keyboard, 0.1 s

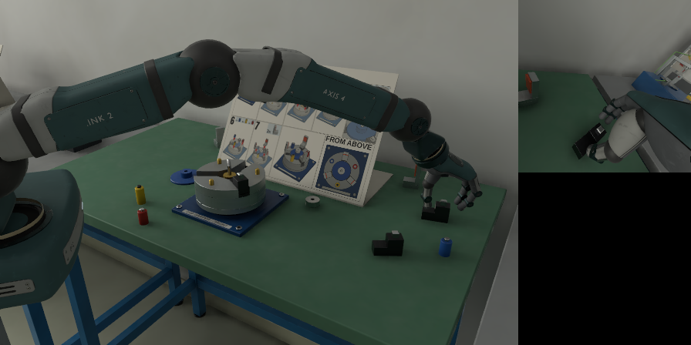R 365 462 795, 0 98 19, 100 -1 1, 50, tips 15 14 124, 24 79 126, 7 79 126. Base. Camera 505, -1 43 90, 100 3 0

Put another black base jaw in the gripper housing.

> k6 q8 l2 x1
